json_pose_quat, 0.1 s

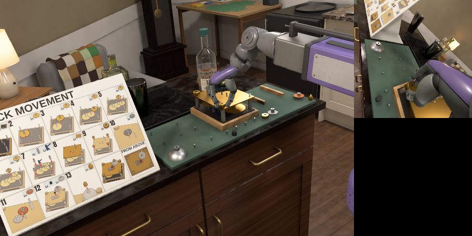R 608 321 101, -1 -1 -100, 51 86 -1, 17, tips 14 32 122, 23 64 123, 6 64 122, -9 31 75, -17 31 67. Base. Camera -412 626 599, 88 -13 -45, -21 -97 -12
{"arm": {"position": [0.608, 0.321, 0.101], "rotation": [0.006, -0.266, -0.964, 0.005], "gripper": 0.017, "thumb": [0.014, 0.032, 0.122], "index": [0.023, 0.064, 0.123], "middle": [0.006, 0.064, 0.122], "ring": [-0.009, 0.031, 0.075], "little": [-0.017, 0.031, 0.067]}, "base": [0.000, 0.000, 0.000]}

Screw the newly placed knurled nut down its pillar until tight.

{"arm": {"position": [0.607, 0.322, 0.102], "rotation": [0.003, -0.510, -0.860, 0.002], "gripper": 0.002, "thumb": [0.018, 0.050, 0.115], "index": [0.022, 0.055, 0.120], "middle": [0.006, 0.054, 0.118], "ring": [-0.009, 0.030, 0.071], "little": [-0.015, 0.031, 0.063]}}
